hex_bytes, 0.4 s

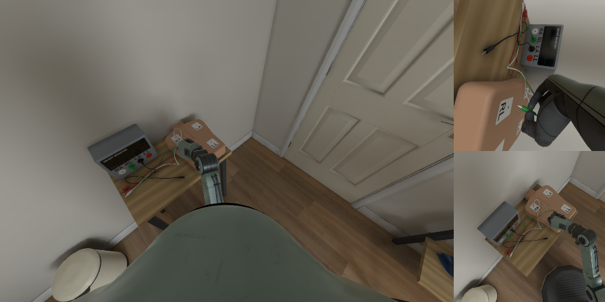R -171 620 493, 11 55 83, -99 0 13, 0, tips 23 45 128, 25 67 130, 8 54 75, -14 52 67. Base. Camera 749, 0 80 60, 100 0 0

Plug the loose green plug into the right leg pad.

8367CB8827FF6A4806FFF7F67D28257F781A825800800800800800800800800800
